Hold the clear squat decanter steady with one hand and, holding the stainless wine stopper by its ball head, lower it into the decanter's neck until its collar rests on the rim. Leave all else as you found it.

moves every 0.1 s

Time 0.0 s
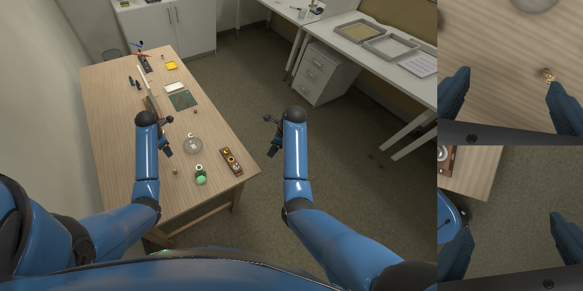C556 R562680370497599512552492585094e559642286 L434688373501599515565510425094e444647287

L500500500500500500497
R497499499 L502497501503499498500
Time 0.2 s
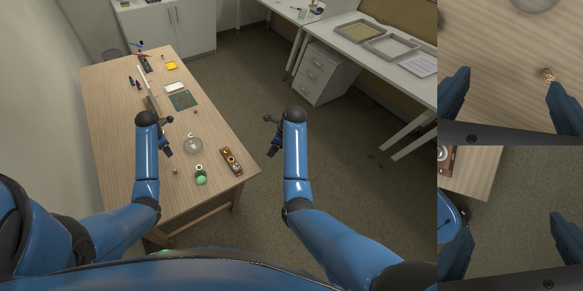C556 R562680370497599512552492585094e559642286 L435688373502599515565510425094e444647287

R493497498501501502493 L506494504507499494494
R488495497502502503500 L509492506510498491500
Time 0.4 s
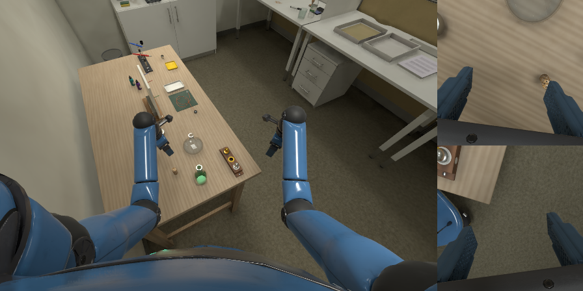C556 R560679370495599513553492584087e558642285 L436687374507597522567512426088e443648285

R484494496503503504494 L511490507513497489495
R481493495503504505500 L512488507514497488500
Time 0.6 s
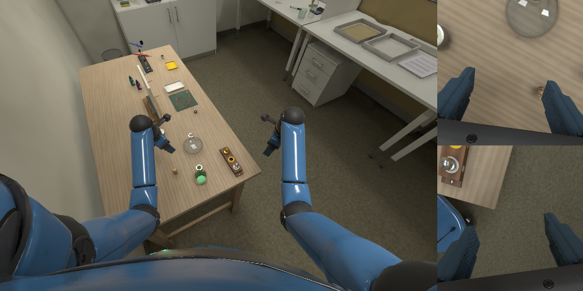C556 R556678369492599515556492582081e557643284 L439685376514594532569513429084e443649282

R479492494503504505495 L513488508514498487496
R478492494503504505500 L513488508513498487500
